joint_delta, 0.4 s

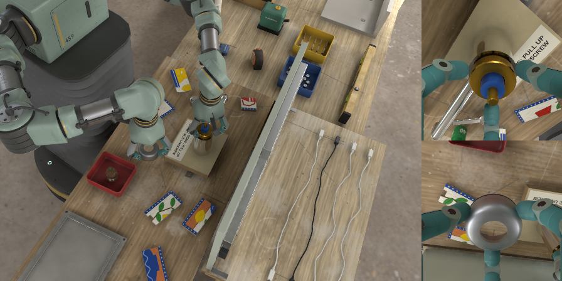R joints 105 35 -92 91 -118 118 116, 530 -190 207, -1 0 -100, 17 99 0, 51, tips 0 -32 146, 30 18 146, -29 18 146. L joints 104 2 -109 57 -98 99 -83, 599 -2 149, 0 0 -100, -23 -97 0, 53, tips 0 35 145, 29 -18 146, -29 -17 146. Torso joints 308. Base. Camera 922 -616 1201, -23 47 -85, 82 56 9

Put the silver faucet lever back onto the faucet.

R500499500500500500501485t500524490i469480483m531481484 L558531506549515539469510t500504501i505497500m496497500 B500500500
